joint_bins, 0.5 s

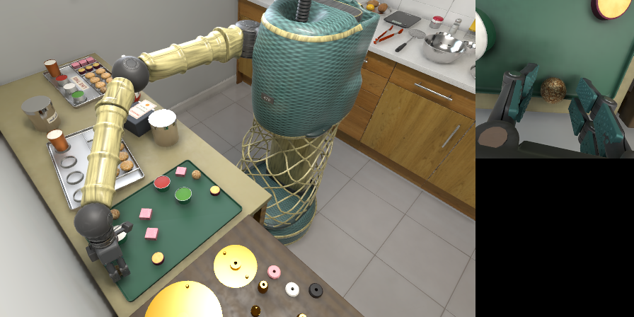R joints 96 10 66 60 106 68 -122, 954 43 47, 8 7 -99, 21 97 9, 54. Torso joints 609. Base. Camera 978 536 938, -50 -44 -74, -68 74 2

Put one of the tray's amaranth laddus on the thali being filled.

126 127 128 127 128 127 128 74 128 128 128 128
